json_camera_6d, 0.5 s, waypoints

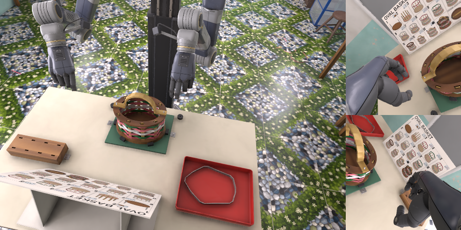R -351 -109 827, -7 63 77, 35 74 -58, 24, tips 16 20 107, 17 74 108, 6 43 74, -10 40 66, -21 39 59. L 11 -87 822, -7 65 76, 13 -75 65, 32, tips 15 -23 124, 24 -70 125, 6 -70 125, -10 -41 66, -21 -39 60. Base. Camera 813, 7 -63 -77
{"right": {"position": [-0.351, -0.109, 0.827], "rotation": [0.936, -0.228, 0.268, 0.346, 0.741, -0.576], "gripper": 0.024, "thumb": [0.016, 0.020, 0.107], "index": [0.017, 0.074, 0.108], "middle": [0.006, 0.043, 0.074], "ring": [-0.010, 0.040, 0.066], "little": [-0.021, 0.039, 0.059]}, "left": {"position": [0.011, -0.087, 0.822], "rotation": [-0.989, -0.148, 0.029, 0.131, -0.749, 0.649], "gripper": 0.032, "thumb": [0.015, -0.023, 0.124], "index": [0.024, -0.070, 0.125], "middle": [0.006, -0.070, 0.125], "ring": [-0.010, -0.041, 0.066], "little": [-0.021, -0.039, 0.060]}, "base": [0.000, 0.000, 0.000]}

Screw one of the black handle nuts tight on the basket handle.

{"right": {"position": [-0.352, -0.108, 0.827], "rotation": [0.936, -0.228, 0.269, 0.345, 0.741, -0.576], "gripper": 0.024, "thumb": [0.017, 0.020, 0.107], "index": [0.017, 0.074, 0.108], "middle": [0.006, 0.043, 0.074], "ring": [-0.010, 0.040, 0.065], "little": [-0.021, 0.039, 0.059]}, "left": {"position": [0.051, -0.083, 0.831], "rotation": [-0.989, -0.144, 0.031, 0.130, -0.750, 0.649], "gripper": 0.032, "thumb": [0.015, -0.023, 0.124], "index": [0.024, -0.070, 0.125], "middle": [0.006, -0.071, 0.125], "ring": [-0.010, -0.040, 0.065], "little": [-0.021, -0.039, 0.059]}, "base": [0.000, 0.000, 0.000]}
